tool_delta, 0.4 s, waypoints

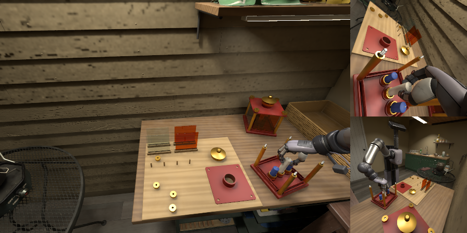R 418 495 364, 0 100 1, -76 -1 65, 13, tips 13 25 104, 20 51 105, 6 51 105, -8 36 47. Base. Camera 594, 0 61 79, 100 0 0

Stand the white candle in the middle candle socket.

R501499513500500500487t501511497i499494498m500494498r500500500 B500500500
